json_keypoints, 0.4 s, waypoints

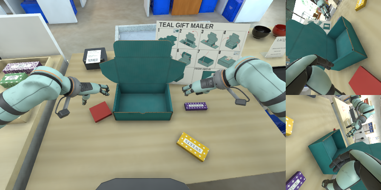R 477 -200 122, 38 0 -93, 0 100 1, 30, tips 12 18 105, 18 61 105, 3 61 105. L 460 188 113, 23 12 -97, -51 86 -1, 81, tips 13 10 103, 18 -86 105, 3 -88 106. Base. Head 0 45. Camera 146 0 547, 60 0 -80, 0 -100 0
{"right": {"points": [431.4, -200.7, 233.1, 476.7, -225.3, 121.9, 476.8, -175.1, 122.1], "thumb": [12.4, 17.9, 104.7], "index": [18.0, 60.7, 105.2], "middle": [3.2, 60.8, 105.4]}, "left": {"points": [433.0, 173.1, 228.9, 434.9, 231.3, 112.5, 486.0, 144.6, 113.5], "thumb": [13.0, 10.2, 103.4], "index": [17.6, -86.3, 105.1], "middle": [3.0, -88.4, 105.9]}, "base": [0.0, 0.0, 0.000], "head": [0.000, 0.780]}

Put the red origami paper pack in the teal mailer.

{"right": {"points": [431.5, -200.7, 233.1, 476.8, -225.5, 121.9, 476.9, -175.1, 122.1], "thumb": [12.4, 17.7, 104.7], "index": [18.0, 60.8, 105.2]}, "left": {"points": [431.4, 182.1, 196.2, 430.8, 240.9, 80.1, 485.2, 156.3, 80.6], "thumb": [13.1, 10.8, 103.3], "index": [17.6, -88.7, 104.7], "middle": [3.0, -89.2, 105.8]}, "base": [-0.1, 0.0, 0.000]}
